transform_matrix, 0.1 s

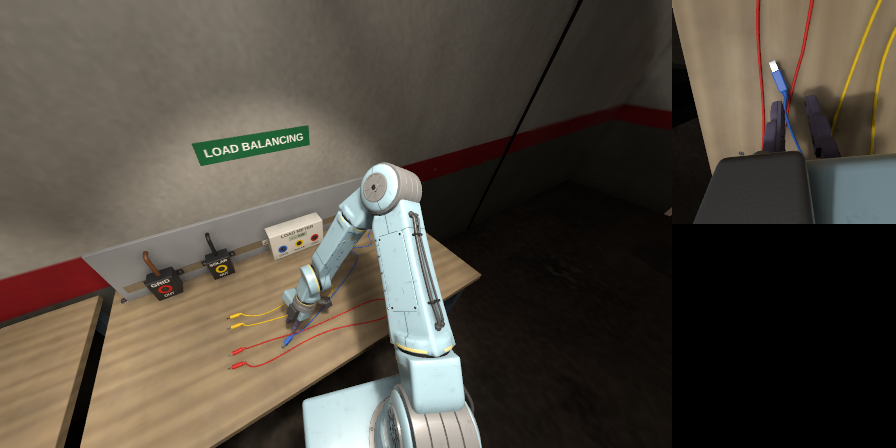R 379 221 57, -20 43 -88, 88 47 3, 22. Base. Camera 23 167 746, 75 -17 -64, -22 -98 0
matrix: -0.428 0.882 -0.199 0.379 0.772 0.471 0.427 0.221 0.470 0.030 -0.882 0.057; gripper: 0.022
base: 0.000 0.000 0.000

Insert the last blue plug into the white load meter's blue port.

matrix: -0.490 0.833 -0.258 0.362 0.738 0.554 0.386 0.232 0.464 -0.001 -0.886 0.056
